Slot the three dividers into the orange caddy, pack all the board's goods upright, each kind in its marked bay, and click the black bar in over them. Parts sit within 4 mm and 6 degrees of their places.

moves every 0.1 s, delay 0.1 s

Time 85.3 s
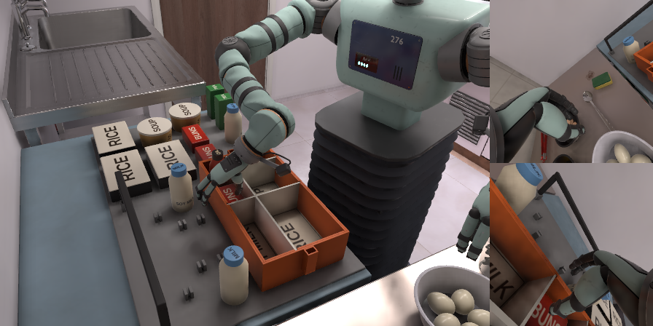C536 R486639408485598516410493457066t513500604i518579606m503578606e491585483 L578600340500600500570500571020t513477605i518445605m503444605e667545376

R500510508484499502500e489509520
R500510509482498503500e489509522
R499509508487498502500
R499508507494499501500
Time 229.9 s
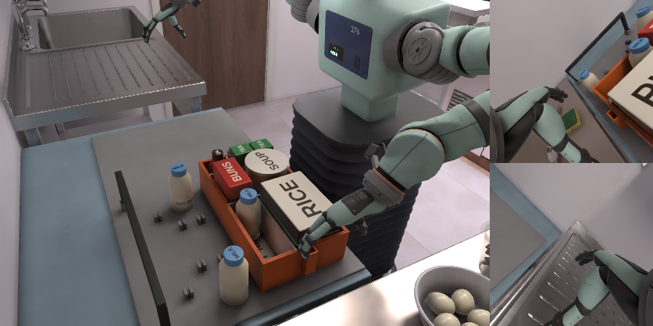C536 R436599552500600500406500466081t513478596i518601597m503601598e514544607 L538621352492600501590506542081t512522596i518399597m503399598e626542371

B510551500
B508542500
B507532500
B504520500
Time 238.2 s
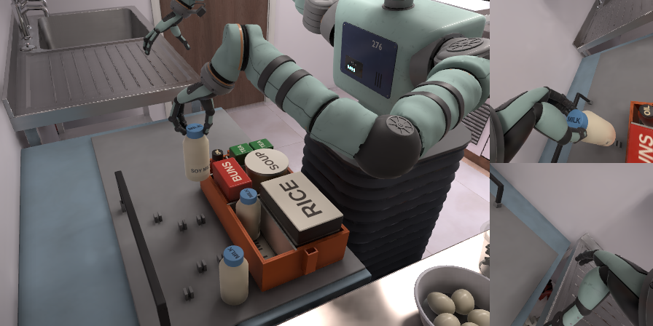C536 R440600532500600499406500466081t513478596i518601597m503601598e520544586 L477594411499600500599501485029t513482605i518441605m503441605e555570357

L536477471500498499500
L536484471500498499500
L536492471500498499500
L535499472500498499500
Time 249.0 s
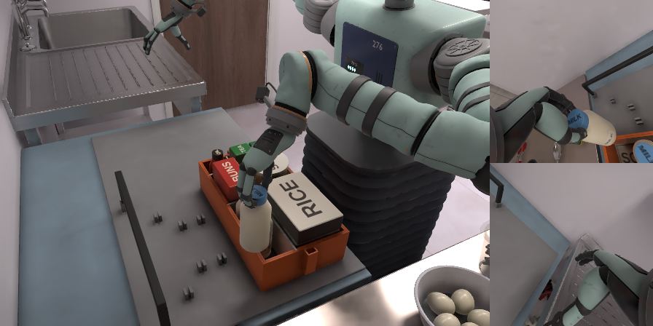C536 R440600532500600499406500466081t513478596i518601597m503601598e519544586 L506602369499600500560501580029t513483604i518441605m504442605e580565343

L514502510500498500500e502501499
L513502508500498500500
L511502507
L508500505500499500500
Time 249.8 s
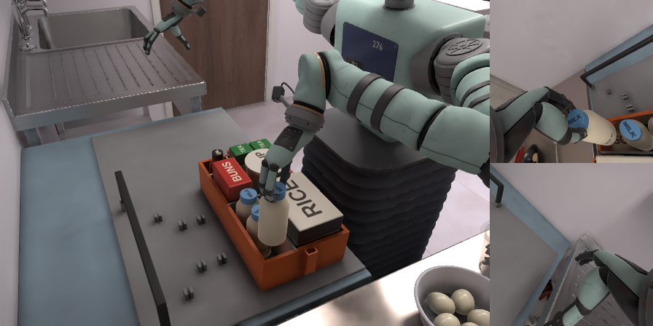C536 R440600532500600499406500466081t513478596i518601597m503601598e519544586 L513604374499600499557501582029t513483604i518441605m504442605e582564343

hold
L501498500501499500500
L501499500
L501502499
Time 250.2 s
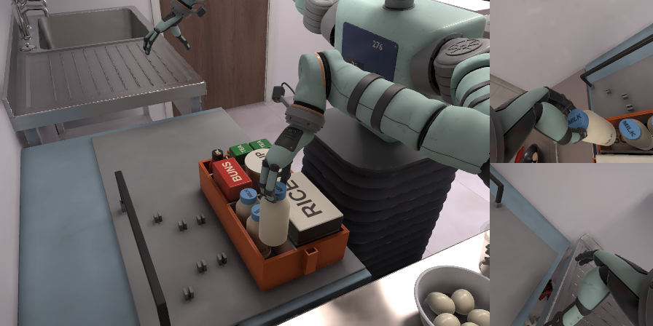C536 R440600532500600499406500466081t513478596i518601597m503601598e519544586 L513604374499600500557500582029t513483604i518441605m504442605e582564343

L502506499501500500500
L502514500
L502521500
L501525500
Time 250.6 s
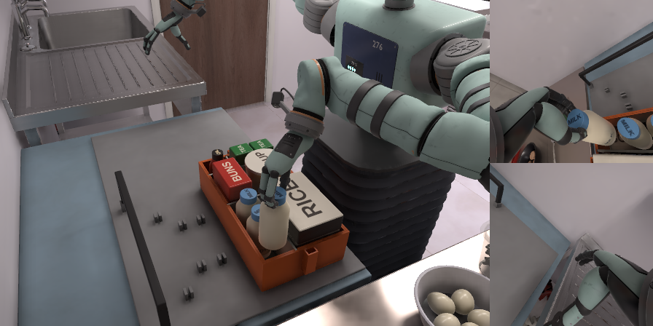C536 R440600532500600499406500466081t513478596i518601597m503601598e519544586 L513610374500600501557499582029t513483604i518441605m504442605e582569343

L501527500
L501527500
L502526500
L502522500
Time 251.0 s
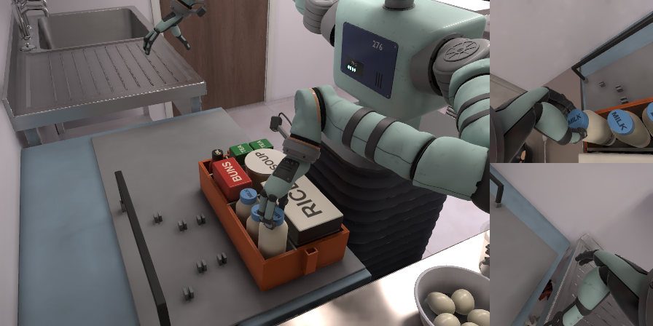C536 R440600532500600499406500466081t513478596i518601597m503601598e519544586 L513622374500600501557499582029t513483604i518441605m504442605e583577343

L502516500
L501509500
L501504500
hold
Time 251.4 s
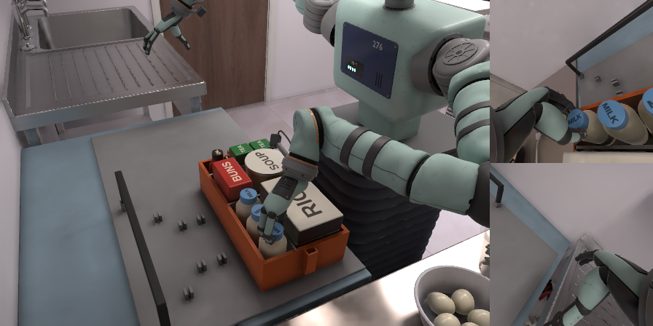C536 R440600532500600499406500466081t513478596i518601597m503601598e519544586 L513629374500600501557499582029t513483604i518441605m504442605e583580344

hold
L502500500t501485497i500510498m500504499
Lt500495499i500504499m500501499
Lt500501500i500499500m500499500
L501499500t500501500m500499500
Lt500502500i500498500m500498500
L501498500t500502500i500498500m500498500
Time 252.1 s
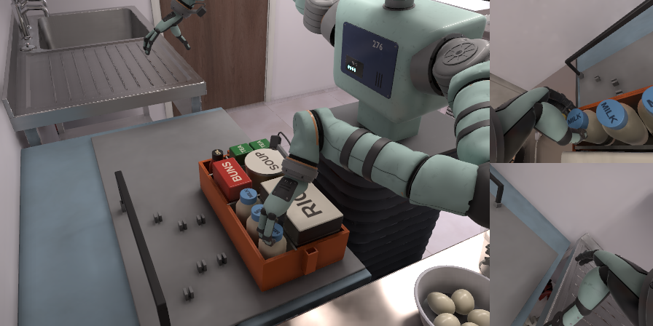C536 R440600532500600499406500466081t513478596i518601597m503601598e519544586 L513630374500600501557499582033t513484605i518438605m503440605e583581344

L501496500t500506500i500494500m500493500
L501494500t500506500i500494500m500492500
L501489500t500504500
L501485500
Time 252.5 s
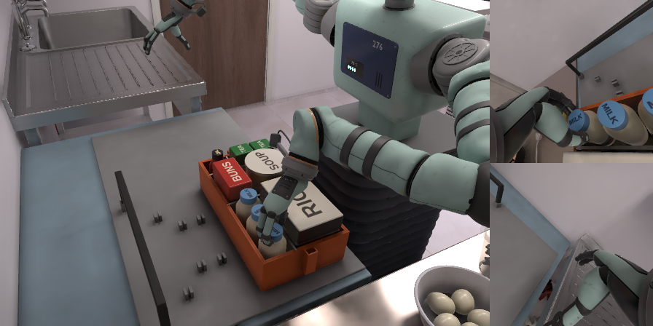C536 R440600532500600499406500466081t513478596i518601597m503601598e519544586 L513627374499600501557499582045t513490605i518432605m503433605e583579344

L502484500
L502485500
L501488500
L501492500
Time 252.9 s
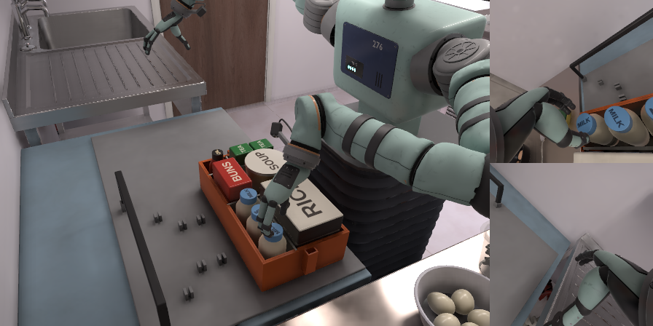C536 R440600532500600499406500466081t513478596i518601597m503601598e519544586 L513622374500600501557499582046t513490605i518432605m503432605e583575343

hold
hold
hold
R501499491t500505504i500494504m500495504 L495498497500502500500t500493500i500505500m500505500
R500500480t500511507i500489507m500489507 L488497493500504500500
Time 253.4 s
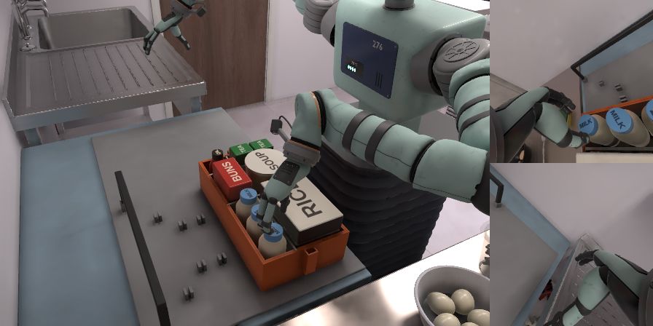C536 R440600531500600499406500467081t513478596i518601597m503601598e518544585 L513621374500600501557499582046t513490605i518432605m503432605e582575343

R498502465500499500500t500511507i500488507m500488507 L477496486500507500500i500505500
R497504451t500509504i500486505m500487504 L467494481500510500500t500498500i500501500m500500501
R497505442500499500500t500509503i500486503m500487501 L461495479500511501500t500493499i499505499m500502500
R497505438500498501500t500512502i500490501m500488500 L459496478499512501500t500499500i500502500m500501500
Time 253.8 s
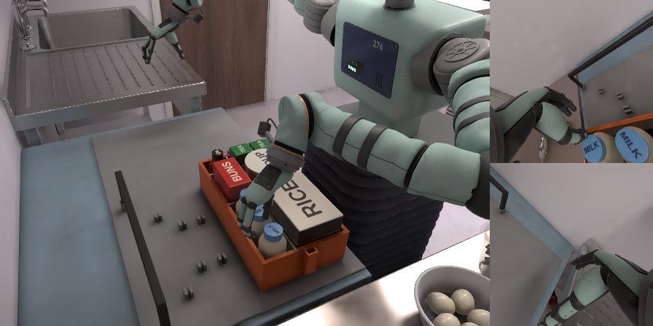C536 R439602514501600500406500466081t513489603i517585605m503587605e505547577 L500619368501600501566498575035t513484605i518437605m503436605e579578345

R497505437500498501500i500490500m500488500 L460497478499513501500t501492498i500506499m500503499
R498505438t500506500i500490500m500488500e464506458 L461498478499512502500t500502500i500499500m500501500
R498506439499498501500t500507500i500489500m500488500e467505453 L462500479499512502500
R498507439t500510500i500489500m500488500 L464502480499511501500
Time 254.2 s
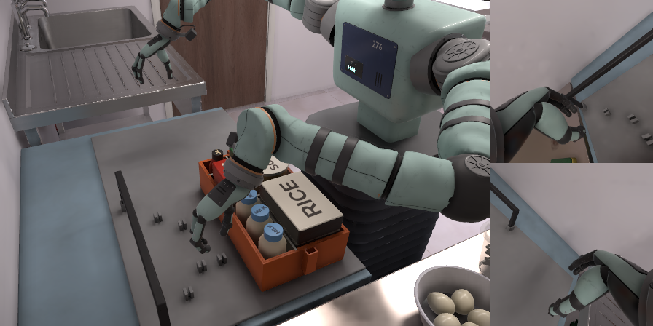C536 R437605486500600500407500463059t513500605i517572606m503572605e489550559 L482619358501600501579499561028t513479604i518440605m503438605e570581349

R497510439500498501500t500511500i500494500m500495500 L466504481499510501500
R497511439t500510500i500495500m500495500 L468505483499510502500
R497512439499499501500t500509500 L474504486500509502500
R497513440499498501500t500504499i500493499m500496499 L480502490500506502500
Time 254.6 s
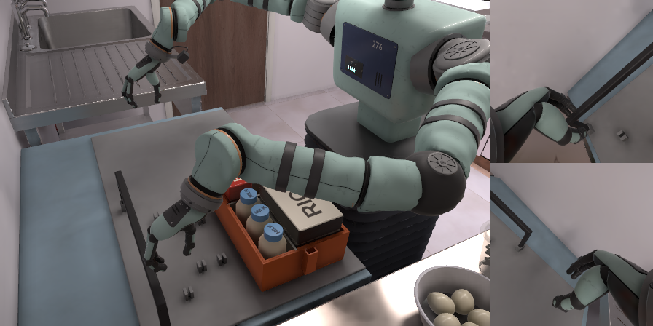C536 R435610459500600500408500461039t513512605i517563606m504563605e480555535 L467622350501600500588499548032t513482604i518439605m503438605e561582355

R498514441t500500499i500499500m500499500 L487501494499504501500
R497515441499498501500t500502500i500499500m500499500 L493500497499503501500
R497515443t501512498i500494498m500497499 L498499499
R497514447500499501500t500501500i500501500m500501500
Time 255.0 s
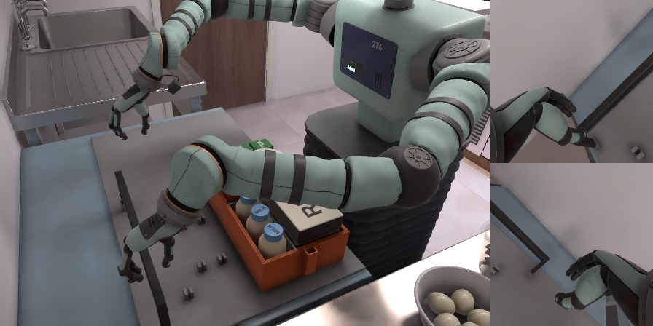C536 R433617432500600500409500459033t513515604i517560605m504561605e479563509 L461623347500600500590500543032t513482604i518439605m503438605e557583357

R498511455t500499500 L501498501
R498508465499499501500t500496501
R498505478
R499503489
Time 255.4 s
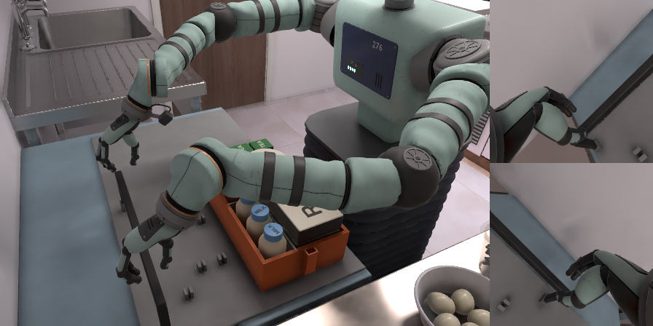C536 R432622413501600501409501458032t513517604i517561605m504562605e485569489 L461623347500600500590500543032t513482604i518439605m503438605e557583357

R500501497
R500499501
hold
hold
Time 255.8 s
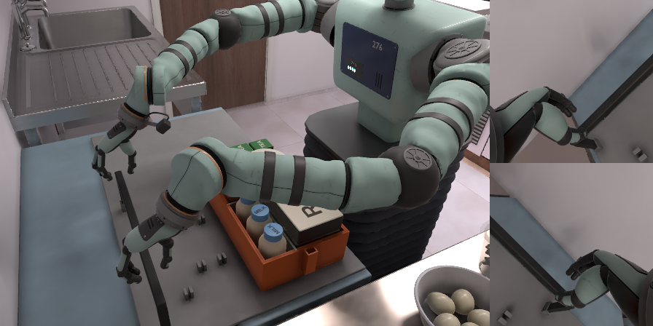C536 R431623410500600500410500457032t513517605i517561605m504562605e486569487 L461623347500600500590500543032t513482604i518439605m503438605e557583357

hold
hold
R501498503
R501498504 L501498502
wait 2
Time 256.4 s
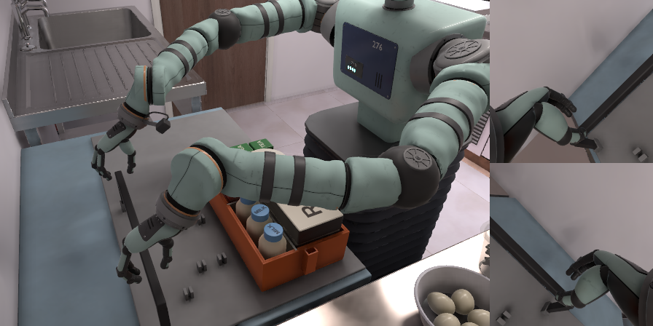C536 R431623411500600500409500458032t513517604i517561605m504562605e486569488 L461623347500600500590500543032t513482604i518439605m503438605e557583357

hold
R502501502 L501500502
R502505502 L501504502
R502509501 L501509502
R501512501500499501500 L501512502
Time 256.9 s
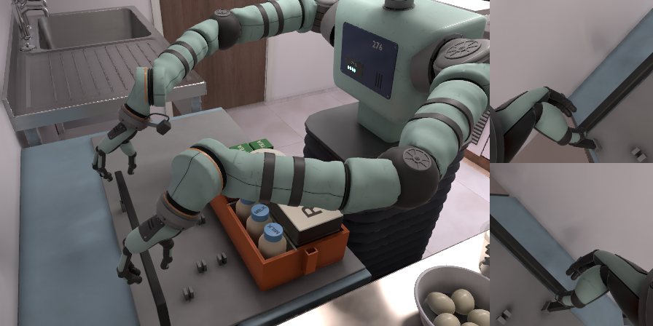C536 R431625411500600500409500458032t513517605i517561605m504562605e486571488 L461625347500600500590500543032t513482604i518439605m503438605e557584358

R501512501 L501512501
R502510502 L501510501
R502507502 L501507502
R501503502e503501495 L501504502
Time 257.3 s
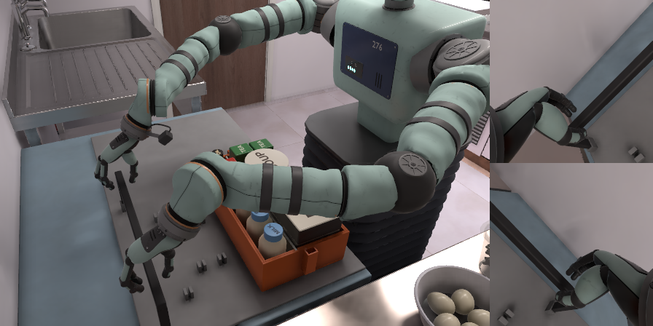C536 R431631411499600500410499457032t513517605i517561605m504562605e487574487 L461630347500600500590500543032t513482604i518439605m503438605e557586358

R501500502
hold
R502499502
hold
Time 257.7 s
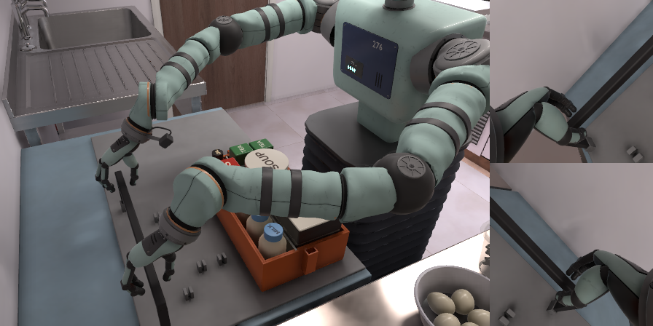C536 R431632411499600500410499457032t513517605i517561605m504562605e487573487 L461632347500600500590500543032t513482604i518439605m503438605e557587358

Rt500504500i500497500m500497500 Lt500498500i500502500m500502500
Rt500506500i500495500m500495500 Lt500496500i500504500m500505500
Ri500494500
Rt500505500i500494500m500495500 Lt500496500i500504500m500505500
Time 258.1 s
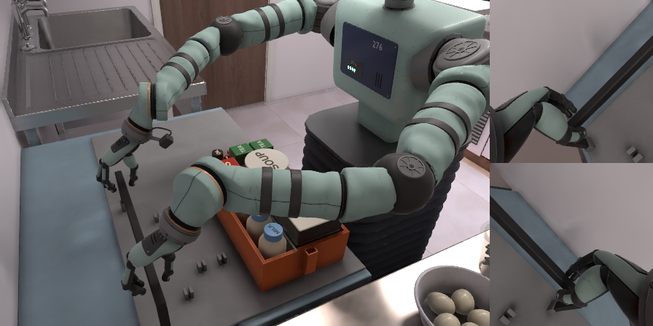C536 R431632411499600500410499457023t513522605i517557606m504558605e487573487 L461631347500600500590500543025t513479604i518442605m503442605e557587358

Rt500504500i500494500m500495500 Lt500497500i500504500m500505500
Rt500504500i500494500m500495500 Lt500497500m500505500
Rt499504500i500494500m500495500 Lt500497500i500504500m500505500
Rt499502500i500499500m500495500 Lt500497500i500504500m500505500
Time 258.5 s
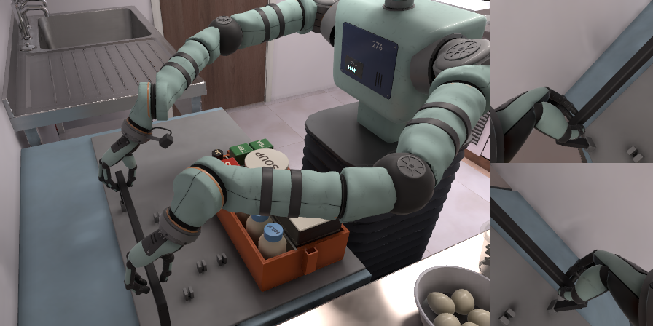C536 R431632411499600500410499457014t513525605i517551606m504552605e487573487 L461631347500600500590500543017t513476604i518446605m504447605e557587358

Rt500499500m500495500 Lt500497500m500505500
Rt500506498i500494498m500499499 Lt500501500i500504500m500501500
Rt501517495i500487496m500497498 Li500504500
Rt503527489i499482493m500494496 Li500504500m500499499
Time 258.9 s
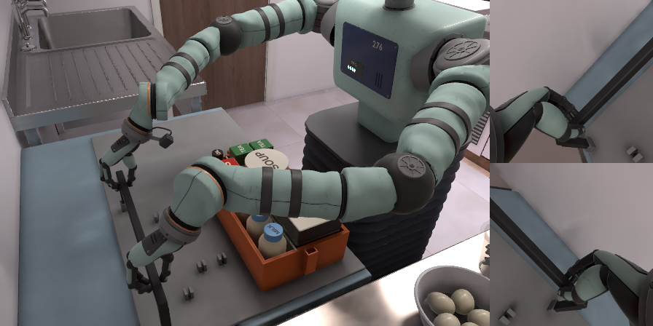C536 R431632411499600500410499457012t513525605i518549606m503550605e487573487 L461631347500600500590500543015t513477605i518450605m503449606e557587358

Rt503528488i499482492m500492496 Lt500494499i500501499m500502499
Ri498481492 Lt501484496i500507497m500506498
Lt502475491i499513494m500509497
Lt503474489i499515493m500509496
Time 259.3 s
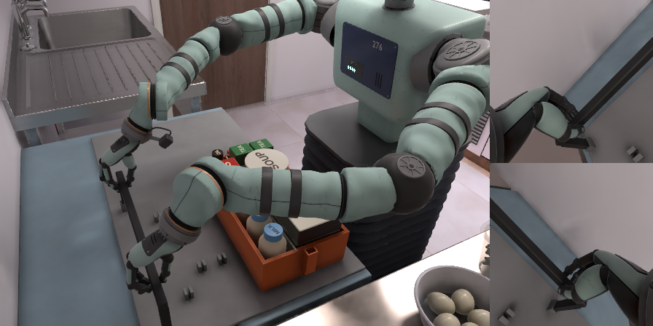C536 R431632411499600500410499457010t515526605i525548606m503549604e487573487 L461631347500600500590500543011t512475604i518451605m503451605e557587358

Ri492482491 Lt503474489i499516493m501510496
R503498500
hold
hold
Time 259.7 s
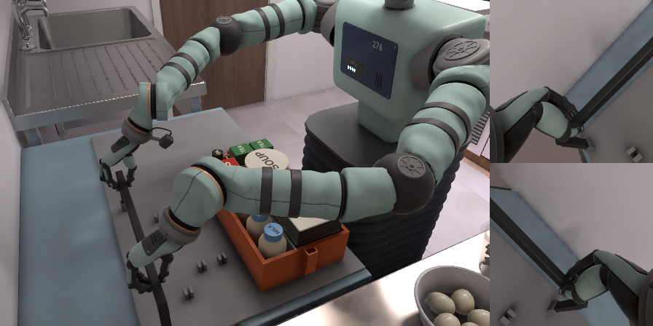C536 R431632411499600500410499457010t512527604i515549605m503550604e487573487 L461631347500600500590500543010t513474604i518451605m504451605e557587358

hold
R501493503 L502493501
R502487503 L503487501
R507482505 L507481504
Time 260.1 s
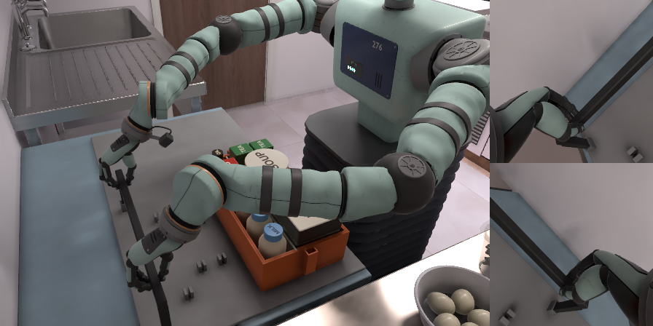C536 R431629411499600500410499457010t511527604i514549605m503550604e486572487 L461629348500600500590500543011t513474604i519451605m504451605e558586358

R512478509 L513478507
R520475512 L521476511
R528474516 L528474514
R533473519 L533473517
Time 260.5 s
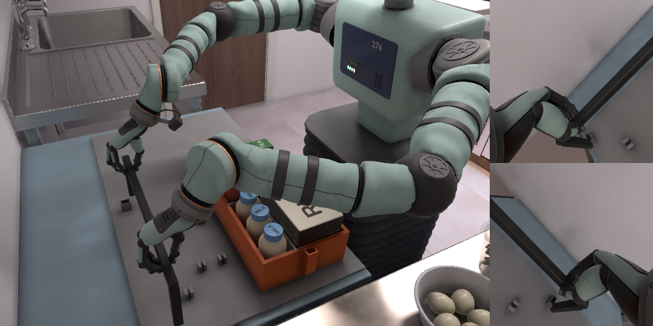C536 R440620415498600499410498457010t511527604i514549605m503550604e482564497 L469620352499600500590501543011t513474604i519451605m504451605e565582352

R535473521e494475524 L536473519
R537474521 L537474519
R537475521 L537475519
R537476521 L538476520
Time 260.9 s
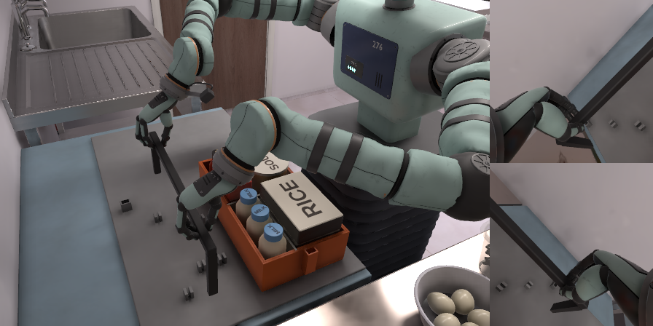C536 R455609423498600499410498456010t511527604i514549605m503550604e480553508 L485609360499600499590502543011t513474604i519451605m504451605e577577345

R538476521 L539476520
R538477521 L539478520
R539479522 L539479521
R539480522 L540480521
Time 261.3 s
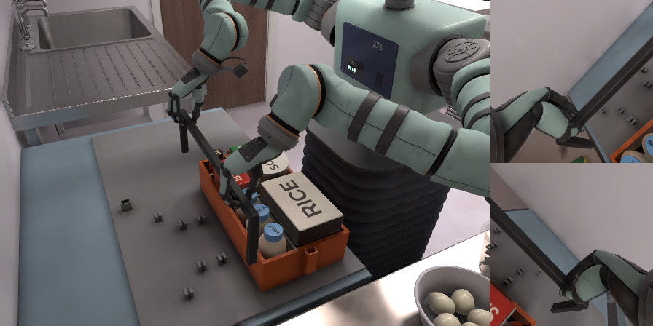C536 R472600432498600499410498457010t511527604i514549605m503550604e481543516 L502600369499600499590502543010t513474604i519451605m504451605e587568342

R539482522 L540481521t503475489m500511494
R538485521m501494498 L538485519
R535490519501501499500 L535489518
R528496516 L529496515
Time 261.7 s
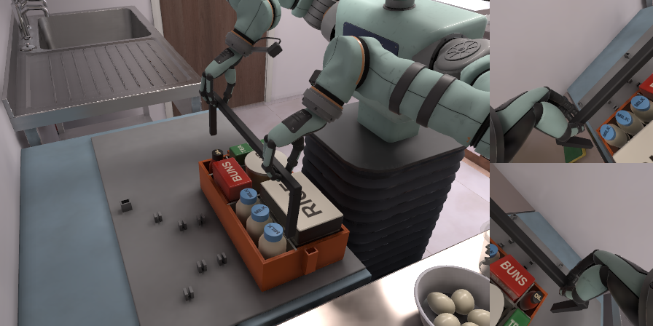C536 R488594440499600499410498457010t511527604i514549605m503550605e484534519 L518594377499600500590501543010t514474604i519452605m504451605e598560340

R522503513 L523503512
R516512510501500499500 L517511509
R511518507 L511518506
R506522504 L506522503500500499500
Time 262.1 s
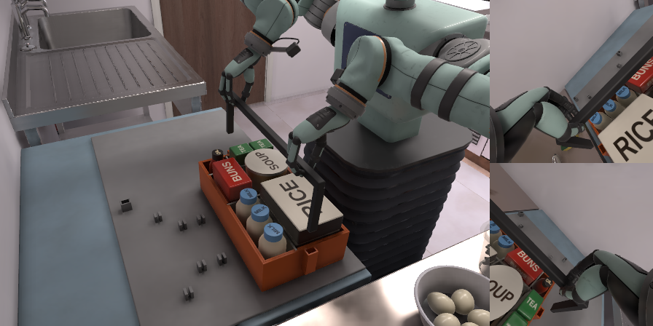C536 R496599444499600500410499457010t511527604i514549605m503550605e485534518 L526599381499600500590501543010t514474604i519452605m504451605e602559340

R502523502 L502522501
R501517502 L501517501
R501510502 L501510501
R501504502 L502503501
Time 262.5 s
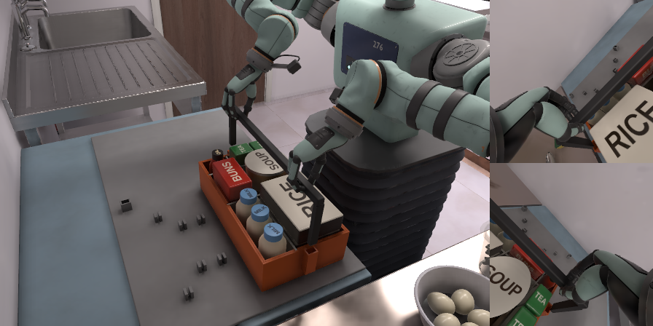C536 R496607444499600500410499457010t511527604i514549605m503550605e483538516 L526607381500600500590500543010t514474604i519452605m504451605e602564340

L502500501
hold
hold
R500501502 L500500500
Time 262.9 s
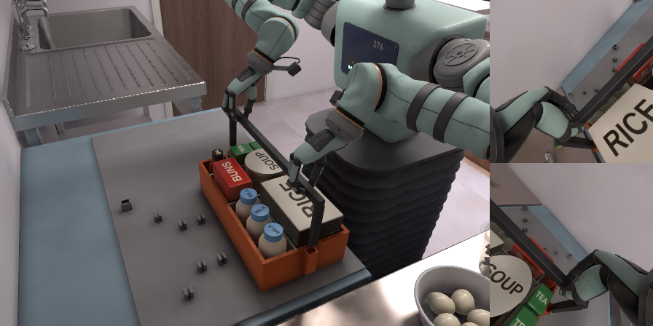C536 R496607444499600500410499457010t511527604i514549605m503550605e483538516 L526607381500600500590500543010t514474604i519452605m504451605e602564340

R499503501500500499500 L499502500500500499500
R499505501 L499504499
R499506501500500499500 L499505499500500499500
R500506501 L500504500
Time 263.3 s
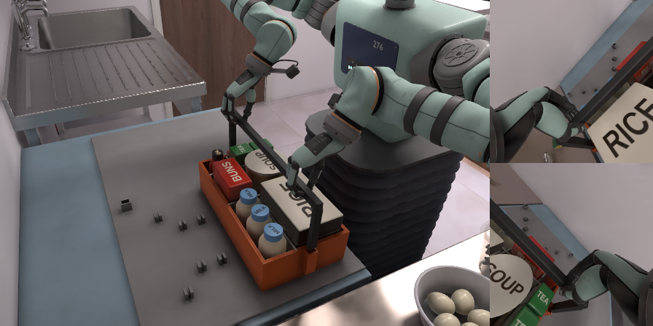C536 R496610444501600500410501457010t511527604i514549605m503550605e482541516 L525610381501600500590499543010t514474604i519452605m504451605e602565340

R500505501 L501504500
R500503501 L501503500
R501501502 L501501500
R500500502 L500500501
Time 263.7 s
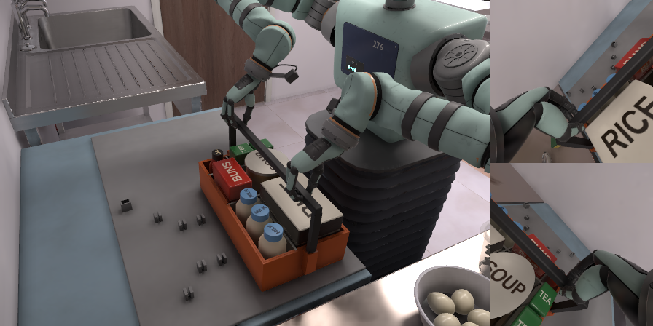C536 R496612444501600500410501457010t512527604i514549605m503550605e482542515 L525611380501600500590499543010t514474604i519452605m504451605e602566340

hold
hold
L501498500
R501499502
R501502502 L501501500
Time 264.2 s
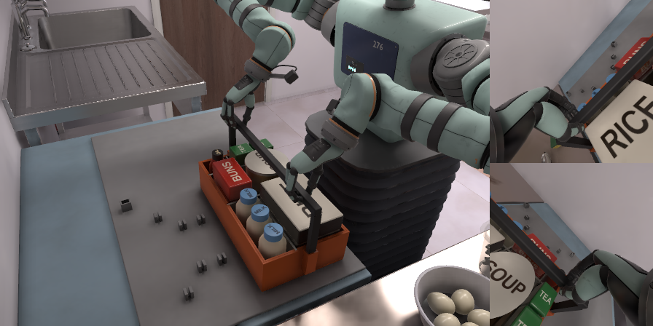C536 R496612444501600500410501457010t512527604i514549605m503550605e482542515 L525612380501600500590499543010t514474604i519452605m504451605e602566340

R500506501t503527488i502480491 L501506501
R500510501 L501511501i498514494
R500514502 L501514500
R501516501i498483492 L501515500
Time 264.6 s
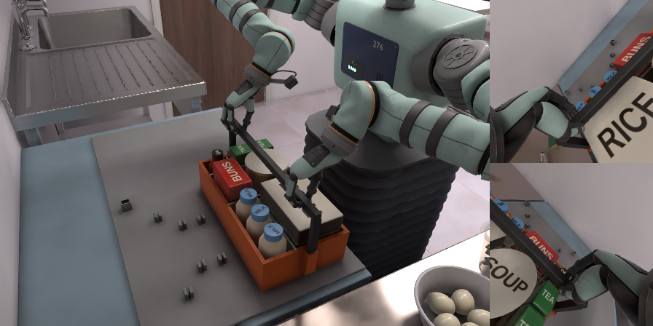C536 R495617444501600500410501457010t513527604i519549606m504550605e481546514 L525617380501600500590499543010t513474604i518451605m504451605e602569340

R502515500 L501514500
R501512501 L501512500
R501510502t504527488i503479490 L501510500
R501507502 L501507501
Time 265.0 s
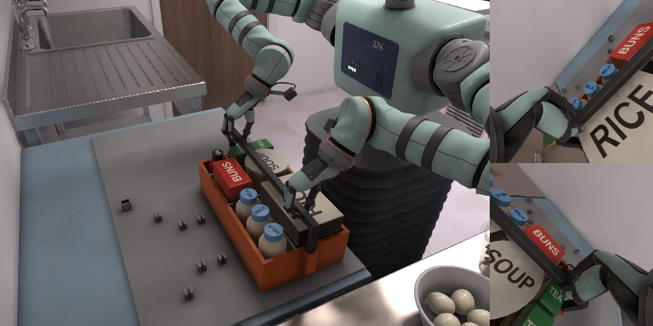C536 R496623444501600500410501457010t511527604i514549605m503550605e480550512 L525623380501600501591499543010t513474604i517451605m504451605e602574340

R501505502 L501505501
R501504501i500481491 L501503500
R501505501 L501504500
Ri498482492 L501504500
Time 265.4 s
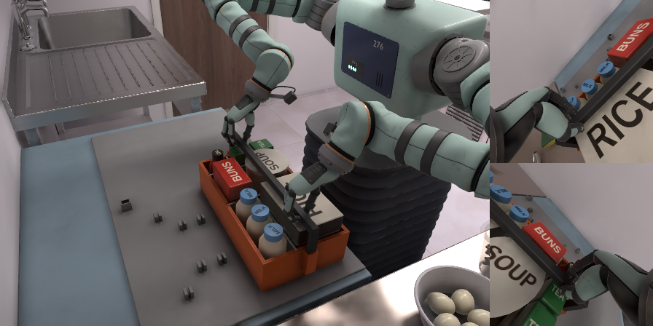C536 R496624444500600500410500457010t513527604i522549606m504550605e480551512 L525624381501600500590499543010t513474604i517451605m504451605e602575340

Ri495485494 L501503500500500500500
Ri493487495
hold
Ri496482492
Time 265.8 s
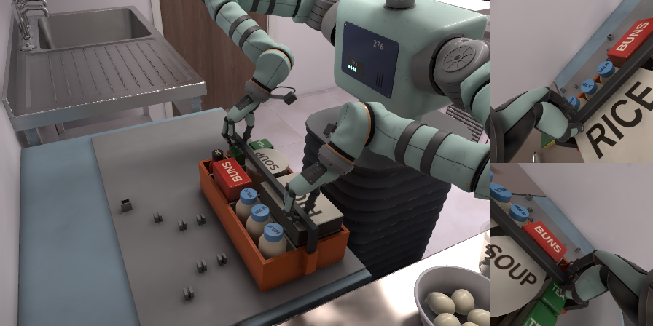C536 R496625444501600500410500457010t512528604i519550606m503551605e480552512 L525624381501600500591500542010t513474604i517451605m504451605e602575340

R500501500 L501501500
R500499501t504525489i498480491m500492497 L501499500
R500498501 L501498500
R500496501 L501496500
